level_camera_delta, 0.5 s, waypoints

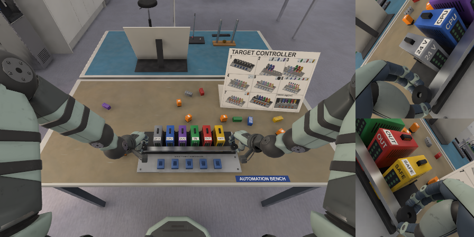R 243 615 318, -5 100 0, -30 -2 95, 22, tips 12 21 104, 20 56 105, 5 56 105, -8 34 48. L -148 617 315, 6 100 -1, -21 1 -98, 22, tips 11 -24 104, 21 -58 105, 5 -58 105, -8 -35 48. Base. Head 0 53. Camera 1493, 0 80 60, 100 0 0

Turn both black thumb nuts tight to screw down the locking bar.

R497501499495583500485t505523493i499490497m499488496r500502499 L500499501506584499485t504481494i498513496m500512495r500500500 B500500500
